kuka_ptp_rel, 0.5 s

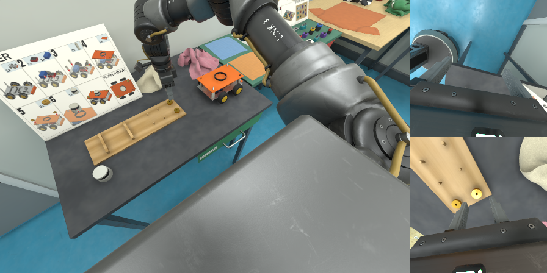R joints 106 16 -128 73 -62 24 -107, 627 -223 846, -1 0 -100, 97 -26 -1, 45. L joints 135 52 -132 116 -74 21 -118, 450 401 961, 0 0 -100, 100 9 0, 110. Torso joints 643. Base. Head -36 58. Camera 107 -40 1325, 43 -31 -84, -58 -81 0

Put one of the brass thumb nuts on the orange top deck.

R: PTP_REL {A1 -5.05, A2 -0.63, A3 2.62, A4 -2.34, A5 -0.35, A6 -4.20, A7 -2.33}
L: PTP_REL {A1 -0.03, A2 0.11, A3 -0.05, A4 -0.03, A5 0.02, A6 -0.07, A7 -0.12}
